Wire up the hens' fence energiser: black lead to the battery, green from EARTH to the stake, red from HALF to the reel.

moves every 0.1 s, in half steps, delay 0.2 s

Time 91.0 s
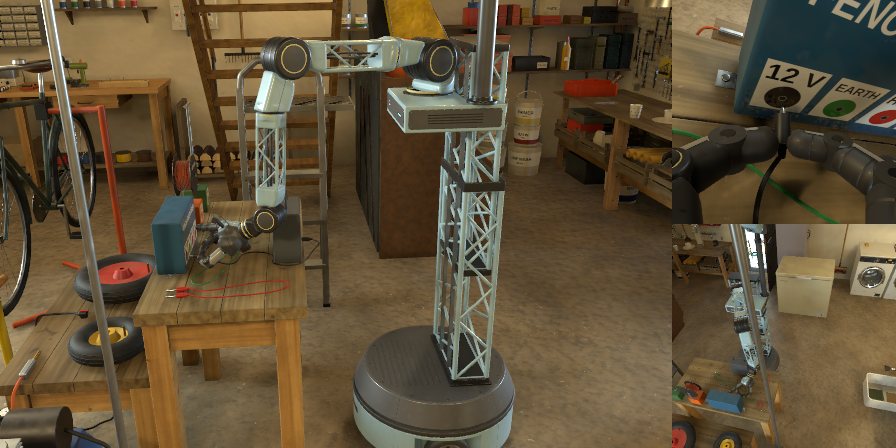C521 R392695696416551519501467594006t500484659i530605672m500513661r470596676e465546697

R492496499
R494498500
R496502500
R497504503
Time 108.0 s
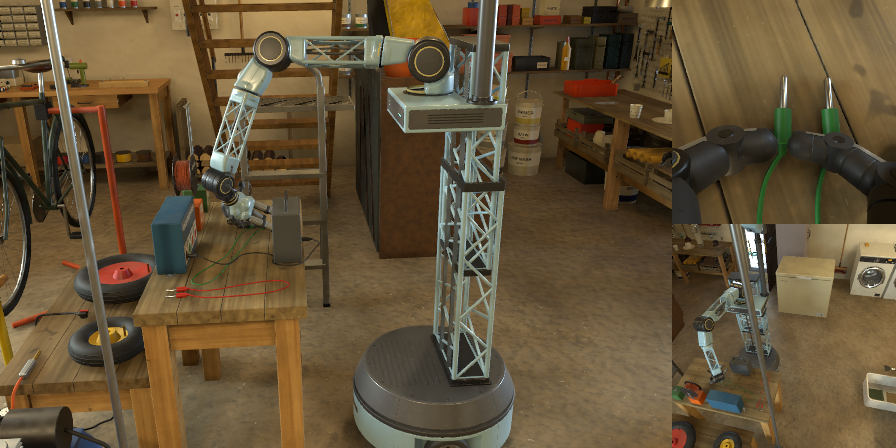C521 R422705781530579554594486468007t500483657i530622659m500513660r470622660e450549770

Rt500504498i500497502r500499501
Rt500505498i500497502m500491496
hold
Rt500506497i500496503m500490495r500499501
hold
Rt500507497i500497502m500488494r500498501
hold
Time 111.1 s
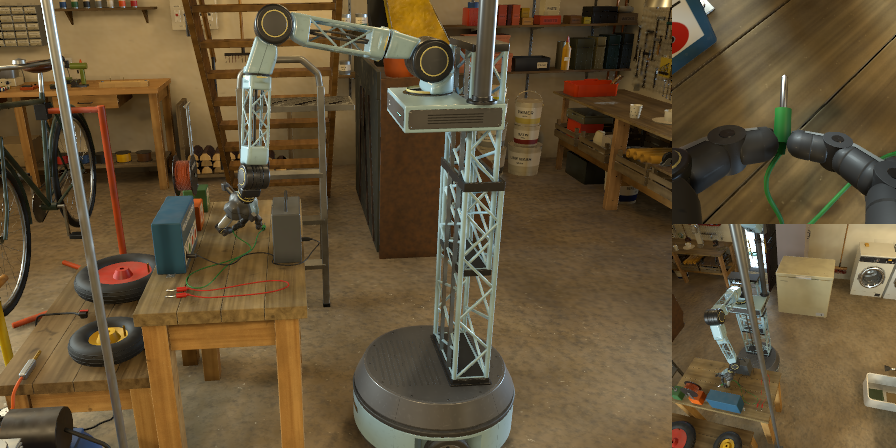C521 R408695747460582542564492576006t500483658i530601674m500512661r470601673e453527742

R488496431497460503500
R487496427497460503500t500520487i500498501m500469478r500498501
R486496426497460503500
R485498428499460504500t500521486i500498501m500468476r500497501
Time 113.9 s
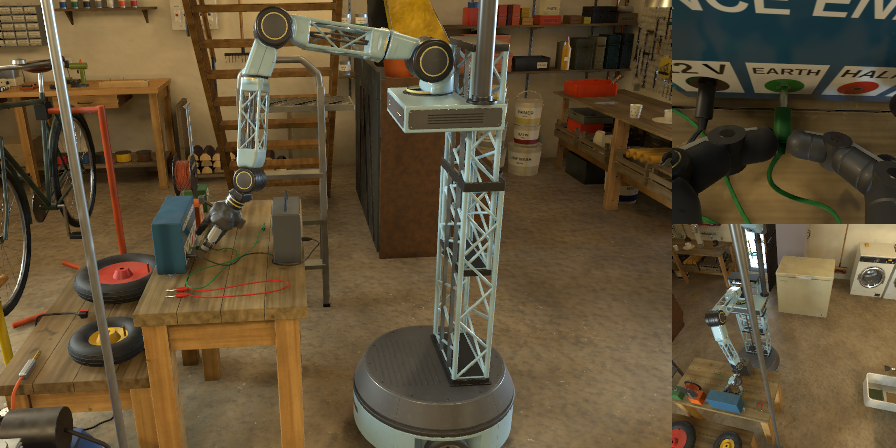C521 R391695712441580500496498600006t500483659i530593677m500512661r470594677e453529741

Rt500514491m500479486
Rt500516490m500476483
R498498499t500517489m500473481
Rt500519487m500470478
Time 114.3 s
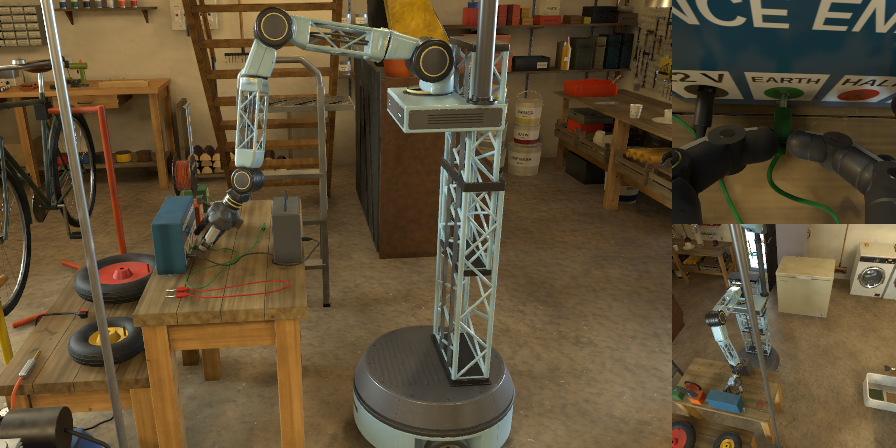C521 R390695712441580500496498600006t500483659i530594676m500512661r470594676e453529740

Rt500516490m500475483
Rt500506497m500491495
R500500500t500499500m500500501
R504504501500506500500m500501500
R508508501501510503500t500499500
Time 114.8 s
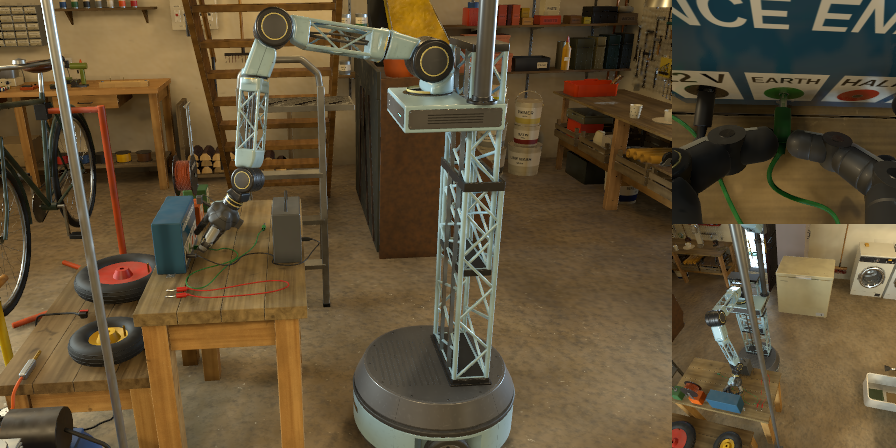C521 R390695712441580500496498600006t500483659i530595676m500512661r470594676e453529740

R511510500501512503500t500498500m500502500
R510510502501512503500t500496500i500502499m500504500r500502499
Rt500496500i500511494m500506500r500511495
R504502501t500498500i500517491m500504499r500517491
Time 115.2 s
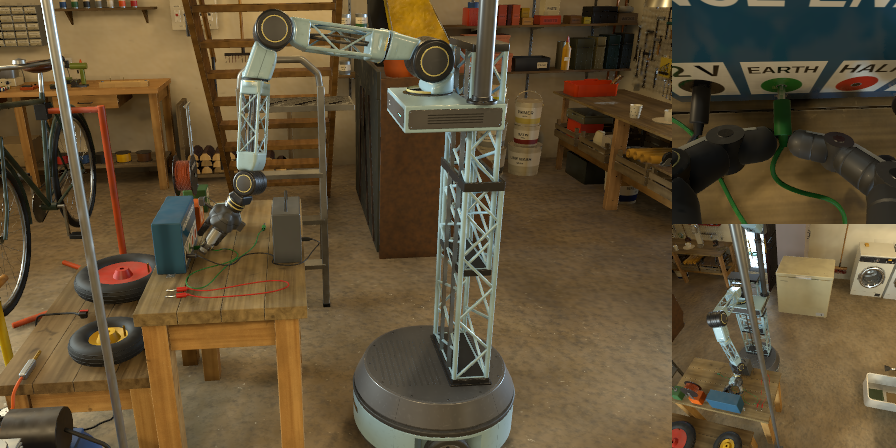C521 R391697713440580504503497600009t500482659i530595676m500514661r470594676e453530738

Ri500517490r500521488e502500490
Rt500500499i500515490m500500499r500518488
Ri500513490r500513490
Rt500503500i500511491m500498500r500507494
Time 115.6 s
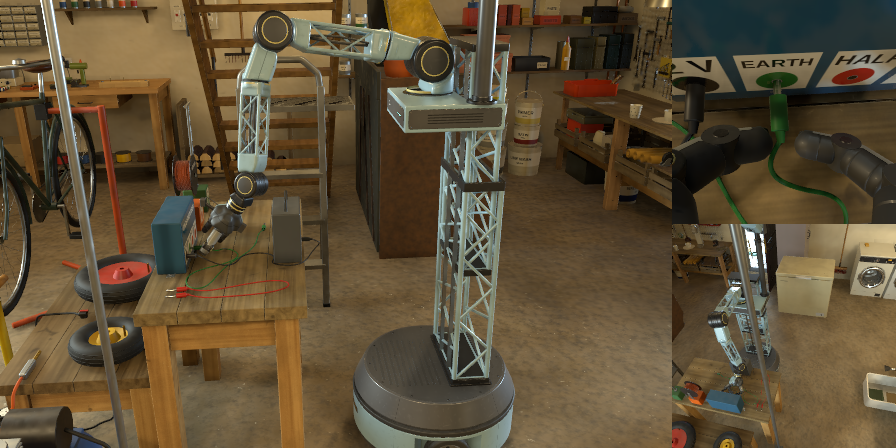C521 R392697713439579505505497600016t500479658i530612667m500518661r470615665e453531736

Rt500505500m500495500
Rm500495500
Rt500504500m500495500r500502498
Rt500504500m500495500
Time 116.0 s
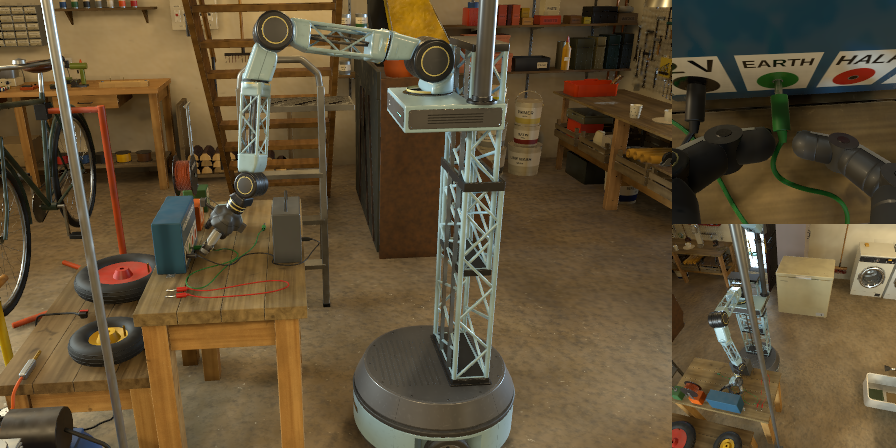C521 R392697713439579505505497600010t500482658i530624657m500515660r470623658e454531736

Rt500504500m500495500
Rt500503498i500499501m500493496r500501499
Rt500512492i500497503m500480487r500499501
Rt500519487i500494505m500470478r500495504
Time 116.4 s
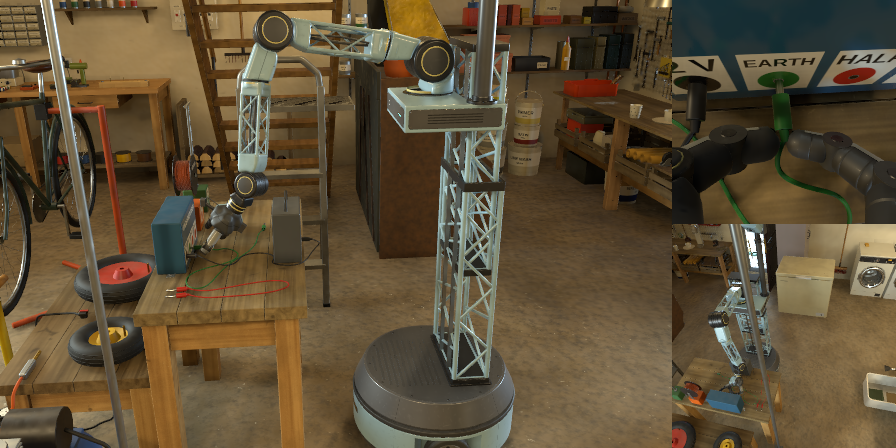C521 R392697713439579505505497600005t500484659i530624657m500512661r470622659e454531736

Rt500521486i500492506m500469477r500492507
Rt500519487i500492506m500475483r500491507
Rt500519487i500492506m500475483r500492506
Rt500520486i500492505m500473481r500492505
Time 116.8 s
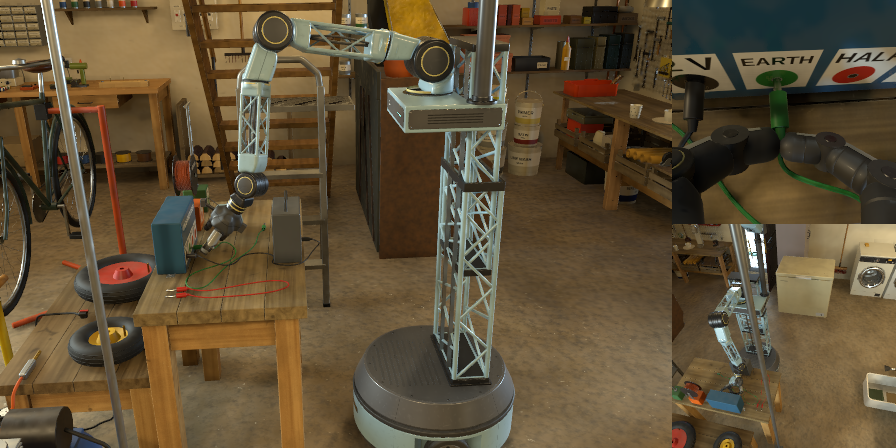C521 R392697713440580505505497600000t500486658i530617662m500507657r470616664e453531736

Ri500492505
Rt500521485i500492505r500495503
Ri500493504r500493504
R494498498i500493504r500493504
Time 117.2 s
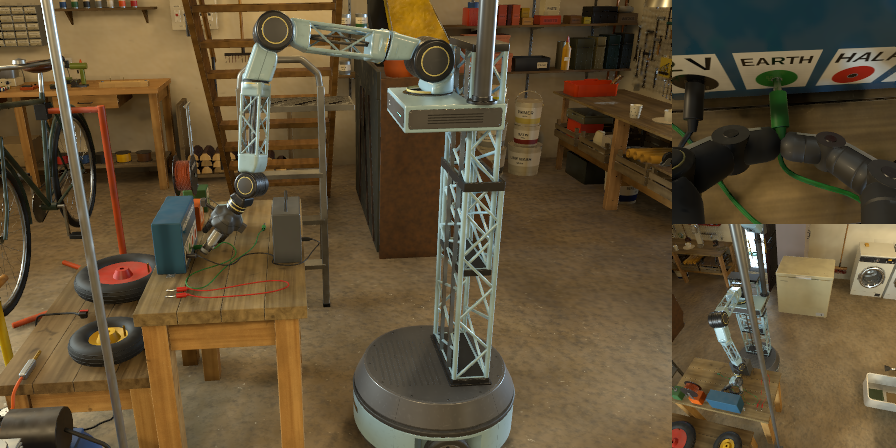C521 R392697713440580505505497600000t500486658i530608669m500507657r470607670e453531736

R492498499i500493504
R490496498i500494503r500497502
R488496498i500494503r500497501
R485496499
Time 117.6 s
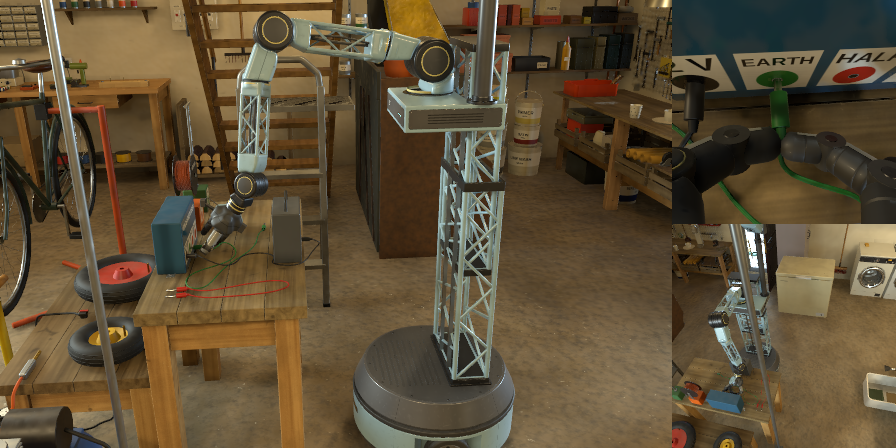C521 R392697713440580505505497600000t500486658i530600674m500507657r470600674e453531736

R484498498
R484498498r500498501
R482496497
R482496497
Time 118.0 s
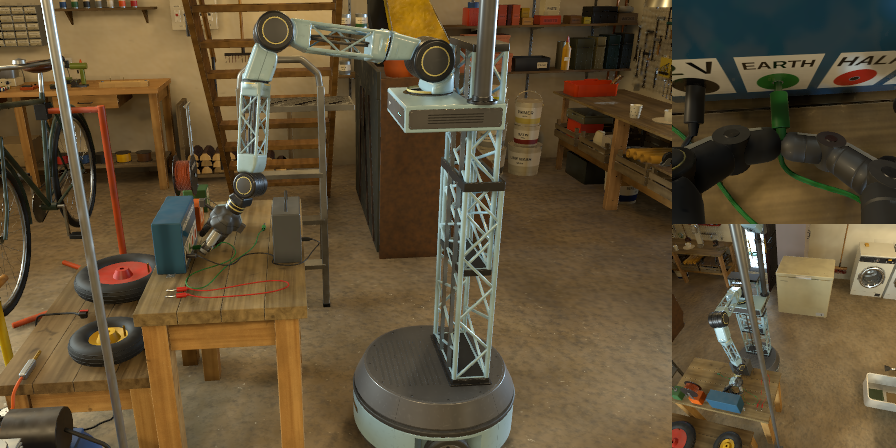C521 R391698713440580505505497600000t500486658i530595676m500507657r470597675e453531735

R481496499
R481496499
R482496497500500500500
R482496497
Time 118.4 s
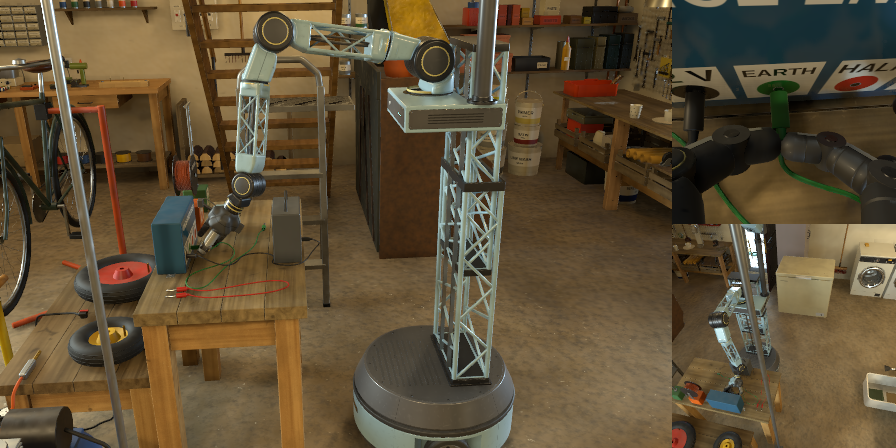C521 R390698713440580505505497600000t500486658i530595676m500507657r470596676e453532735

R482496497
R482494497
R479494498
R477494498
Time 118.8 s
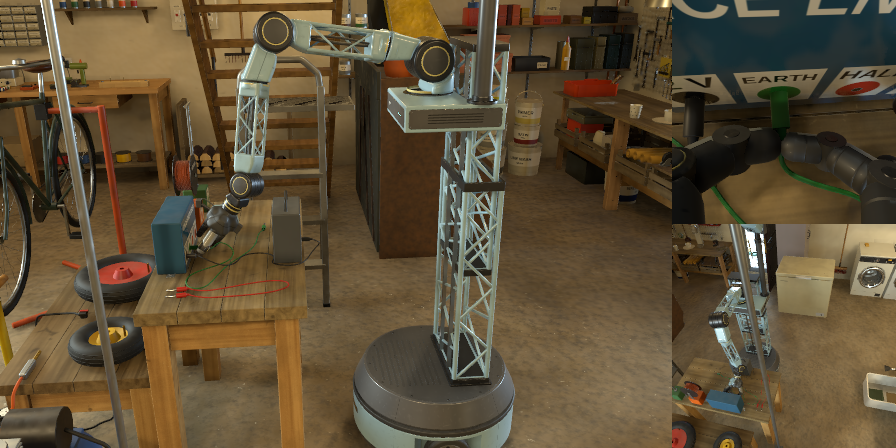C521 R389698713440580505505497600000t500486658i530595676m500507657r470596676e453532735

R475494497
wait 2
R487494499t500518488i500502499m500475484r500502499
R499492502t500511493i500513493m500486493r500513492
R503490503t500499498i500519490m500503501r500517490
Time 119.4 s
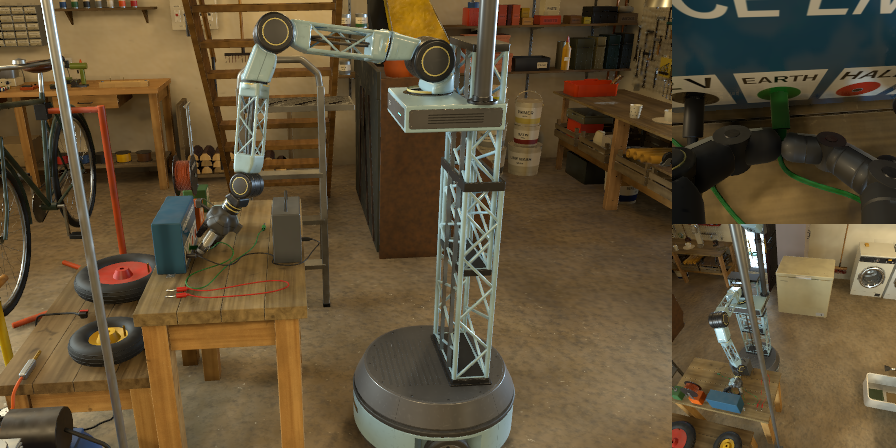C521 R389698713440580505505497600000t500487658i530595676m500507656r470596676e453532735

R507486503t500492500i500523486m500512503r500522486
R519478505500502500500t500488499i500518487m500518503r500516489
R530474511498504499500t500484500i500511491m500520502r500512490
R537476525499512497500t500487500m500514501
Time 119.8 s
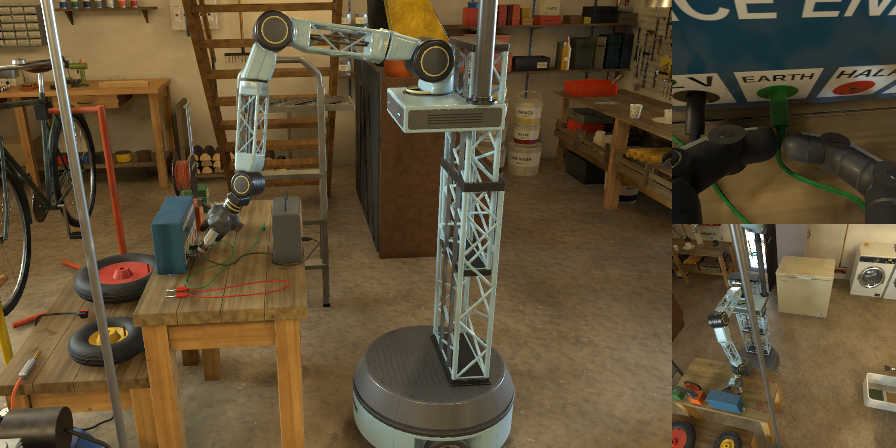C521 R390696713439579505505497600008t500482658i530617664m500513659r470617664e453531736

R541482544500524496500t500491500i500504496m500508500
R541486565500534494500i500503497
R540494586498542493500t500498500
R539498599499548491500i500504496
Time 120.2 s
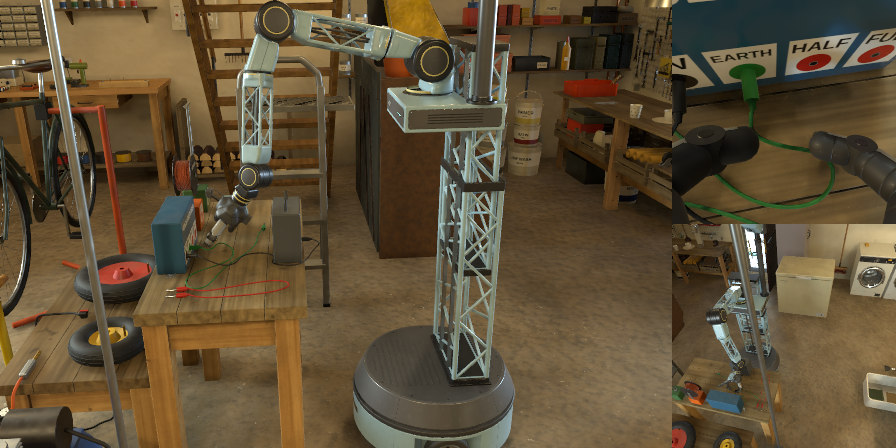C521 R398691720442581512517498598038t500468658i530623659m500530660r470620661e455525738

R538502602499550491500
R538502596499550491500
R542504591502552490500
R543504583502552490500
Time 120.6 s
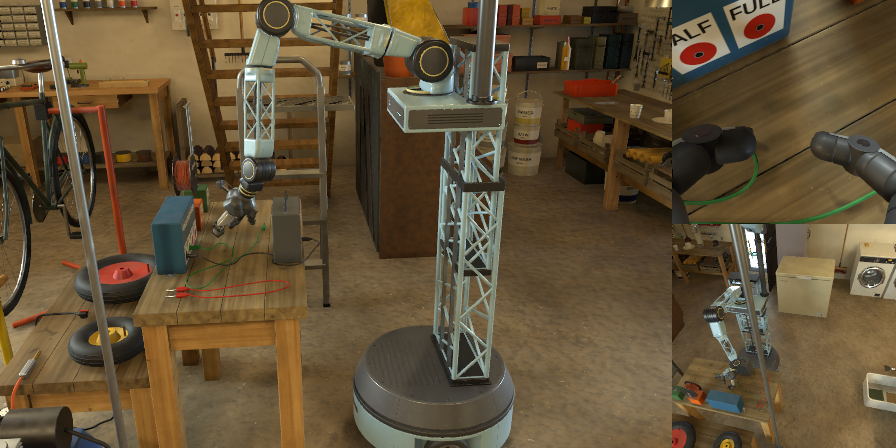C521 R406691740453584528549498587041t500467658i530622659m500530660r470620661e455521742

R544506570499552491500
R545506562499554491500
R545508556501554492500
R548508548501554492500
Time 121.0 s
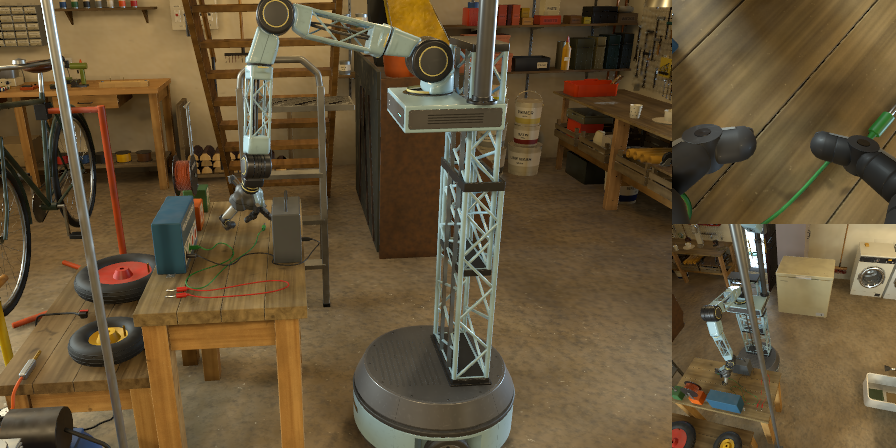C521 R415692757472586542577494564041t500467658i530622659m500531660r470620661e455520747

R550508543501554492500
R548510542501552492500
R543514538500548494500
R534518528500540496500
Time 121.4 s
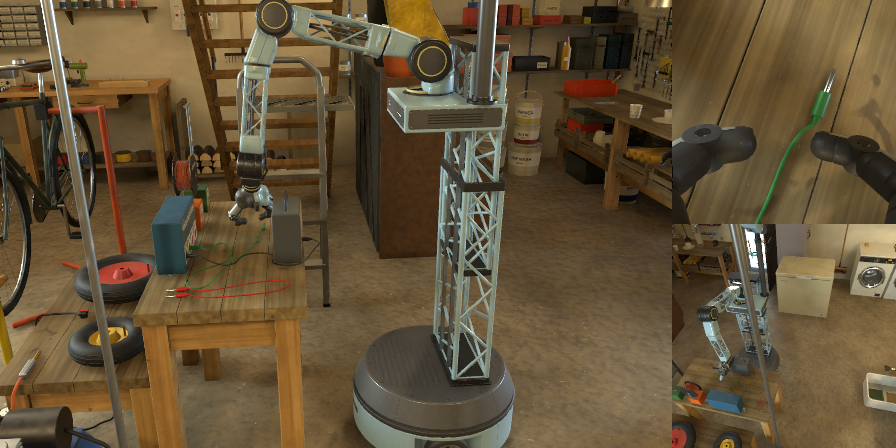C521 R426693767494587549595490530041t500467658i530622659m500531660r470620661e454522754

R525520518500532496500
R513518511500520496500
R505514504499510497500
R500506500
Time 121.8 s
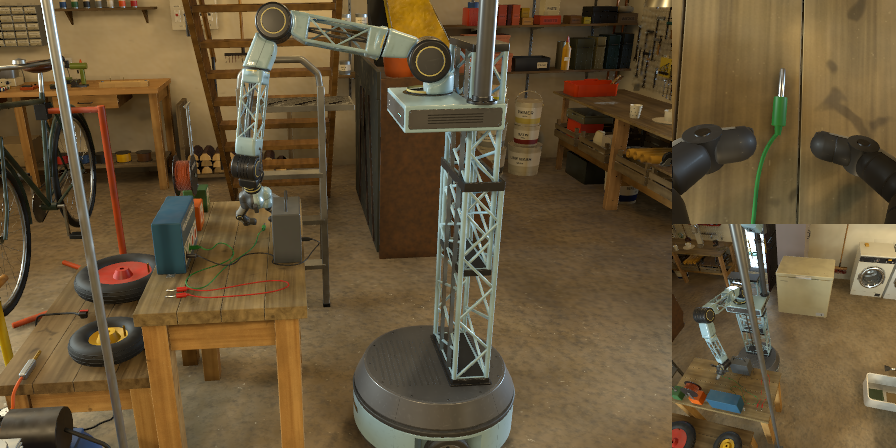C521 R433697772510587548599486504041t500467658i530622659m500531660r470620661e453526763

hold
hold
Rt500503500i500502498m500498500
R499504504t500506500m500495500
R498508506t500509500m500491500
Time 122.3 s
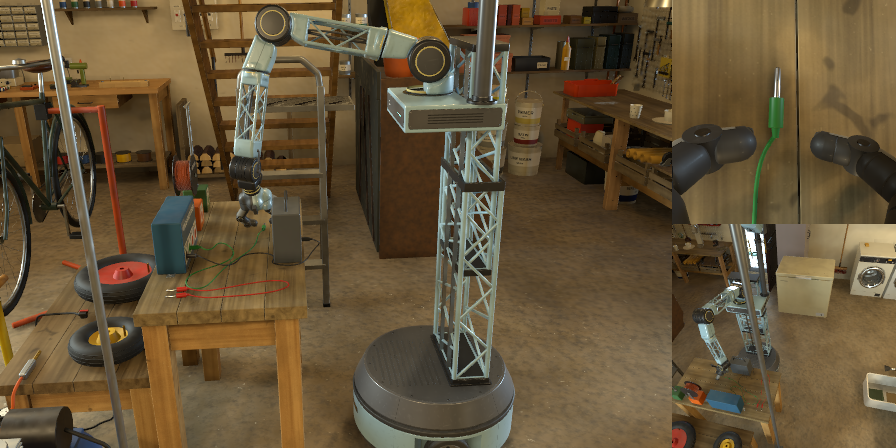C521 R433698772512587547599486502040t500467658i530622659m500531660r470620661e452528765

R499510508t500504500i500503497m500495500
R499508508t500503500m500495500
R497508507m500496500
R497508507t500502500
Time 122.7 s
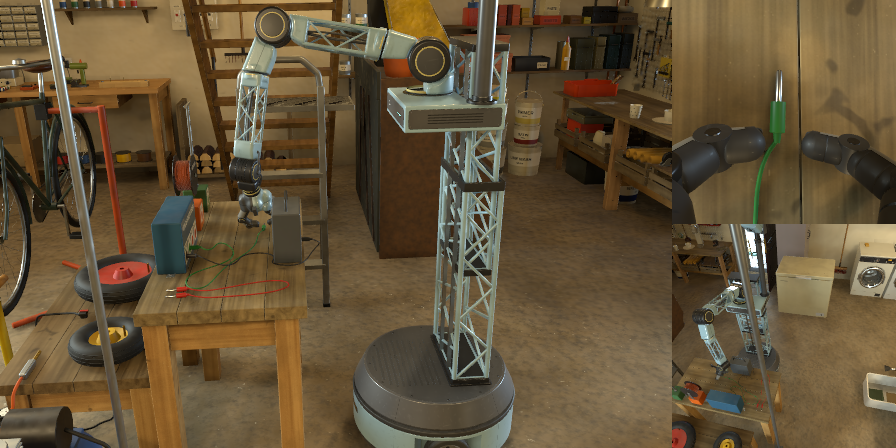C521 R433700774512587548599486502027t500474658i530621660m500523660r470620661e452530765

R496508509500502500500t500503500
R497508507t500501499m500497499r500505496
R499508504t500506497i500501499m500489495r500502498
R502510501t500502500i500504496m500501500r500505496
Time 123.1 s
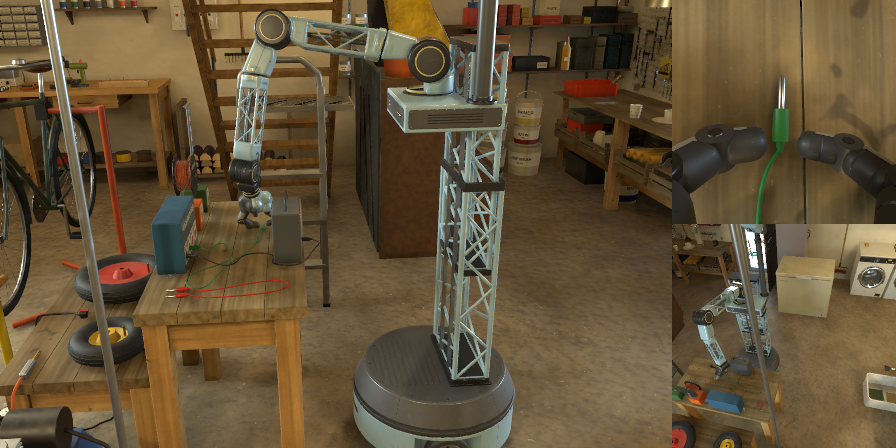C521 R432702775512587547599486501021t500476658i530621661m500520660r470620661e452531766

R502510501m500503501r500505496
R500510500i500505496r500505496
R500508500
R500508500i500505496
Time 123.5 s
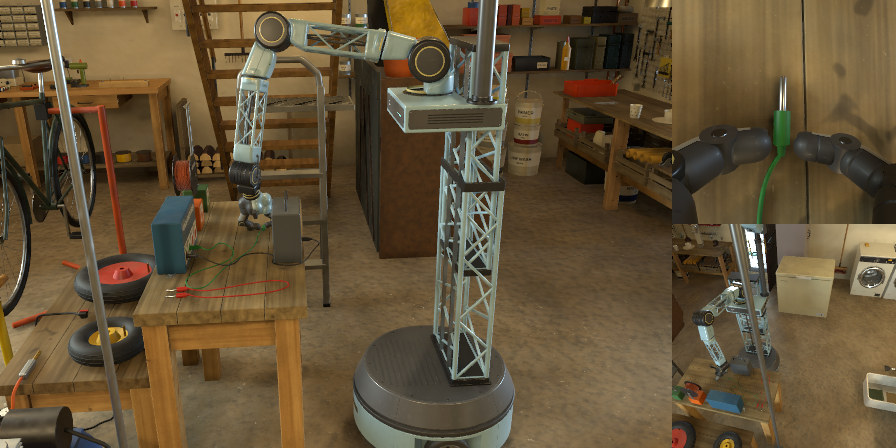C521 R432704776512587547599486501017t500478658i530620661m500518659r470623658e451533767

R500508500i500502498r500501499
R500500500
Ri500501499
Ri500503497
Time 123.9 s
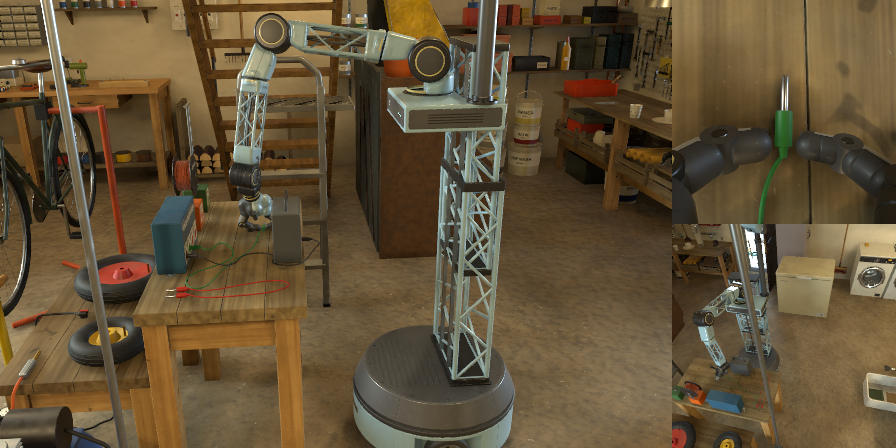C521 R432705776512587547599486501018t500479657i530623658m500519660r470623658e451535766

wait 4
R500502500
R500504500
hold
hold
Rt500501501i500502498m500499501
Rt500504500m500496500
R502504501m500495500
Rt500504501m500495500
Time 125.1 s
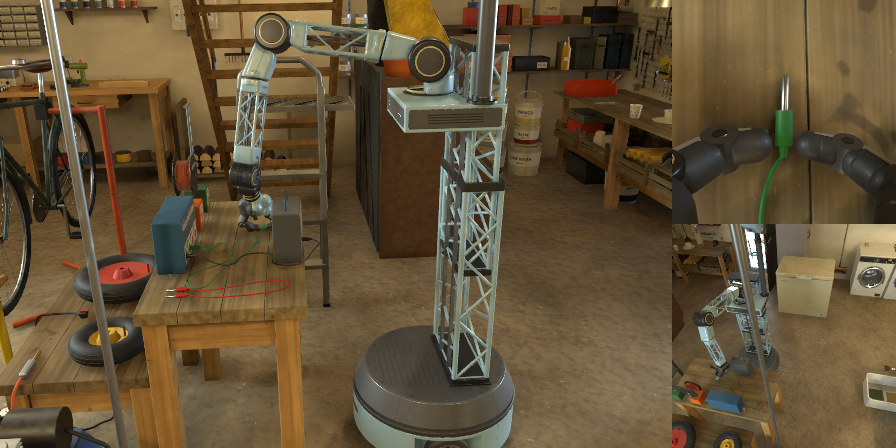C521 R432705776512587547599486501017t500479657i530622659m500519660r470623658e451534766

Rt500503501m500495500
Rt500503501m500495500
Rt500498500m500499499
Rt500501499i500502498m500495497r500500499
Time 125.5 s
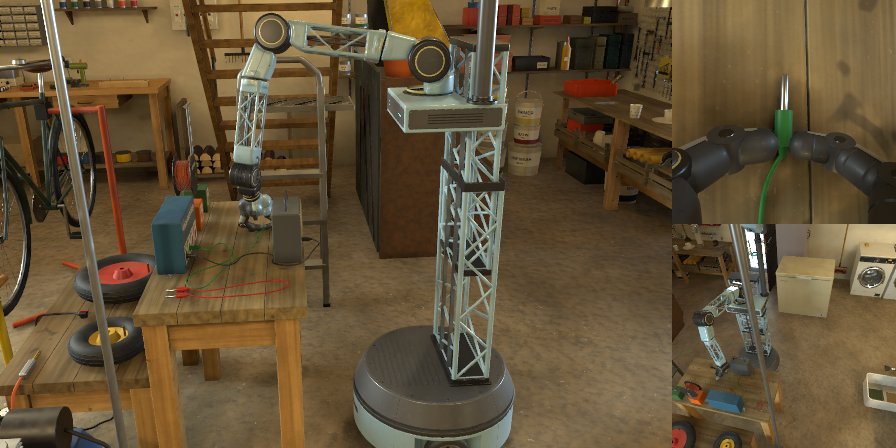C521 R432705776512587547599486501008t500483657i530622660m500514660r470623658e451535766

Rt500503499i500500499m500494497r500499501
Rt500503499i500499500r500498501
hold
Rt500504499i500502498m500493497r500499500
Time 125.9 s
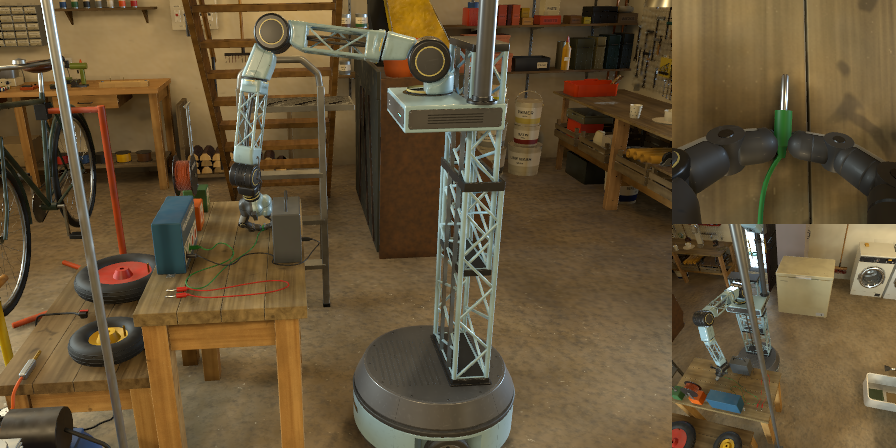C521 R432705776512587547599486501007t500483657i530619662m500513660r470621661e451535766

Rt500504498m500492496r500496503
hold
Rt500505497i500504497m500491495r500496504
Rt500506497i500503497m500490495r500496503
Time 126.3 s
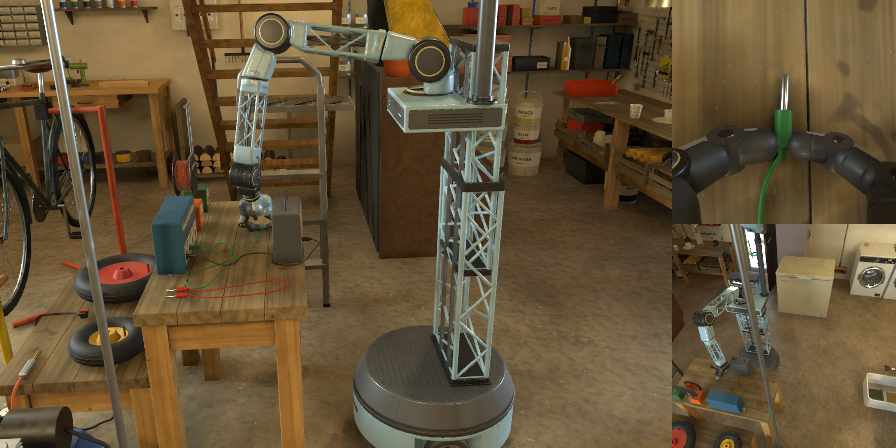C521 R432705776512587547599486501007t500483657i530615665m500513660r470618662e451535766

hold
Rt500507497i500501499m500488494r500498501
Ri500495503r500498501
Rt500508496i500494504m500487493
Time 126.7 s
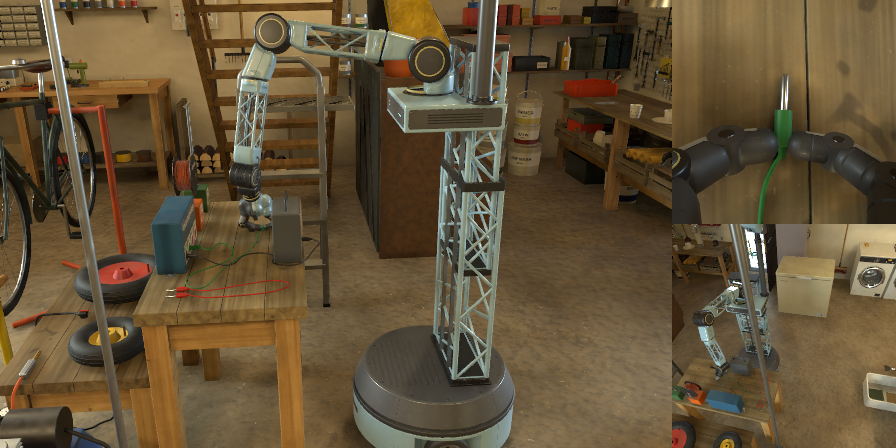C521 R432705776512587547599486501007t500483657i530617663m500513660r470613666e451535766

R500502500
R500494500i500497502m500485492r500498502
R500486500500498500500
R499476504500492500500t500510495i500497502m500484491r500497502
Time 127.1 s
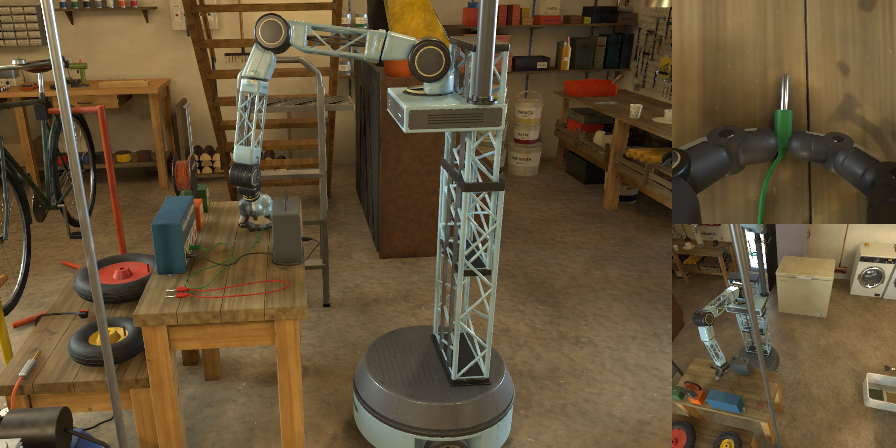C521 R432705776512587547599486501007t500483657i530612666m500513660r470612666e451535767

R497472507500488500500t500511494i500495504m500483490r500496503
R491472518500482500500i500492505m500484491r500494504
R482474530499476502500i500492505r500493504
R475478542499468502500i500493504m500482490r500495503
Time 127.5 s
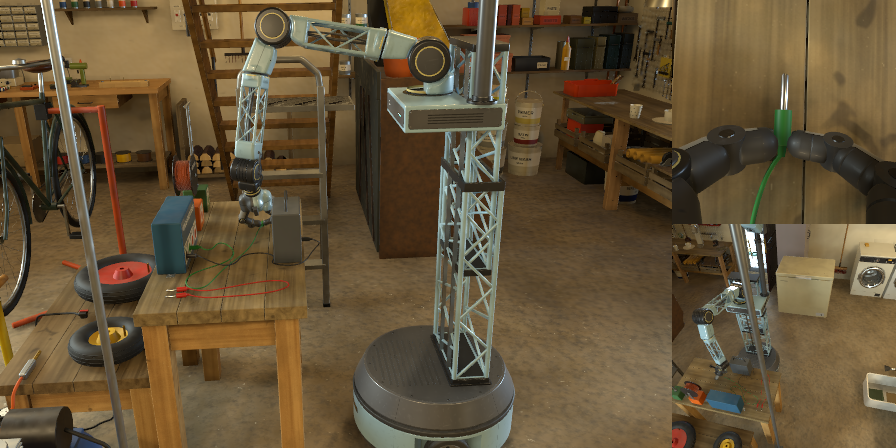C521 R432700776509587548599486507006t500483658i530608669m500513660r470609669e452530766

R471484547499464502500t500512493i500494503m500480488r500496502
R469488552499462502500t500513492m500479487r500496502
R469490552499462504500t500514492m500478486r500498501
R468490554499462504500i500501499r500498500
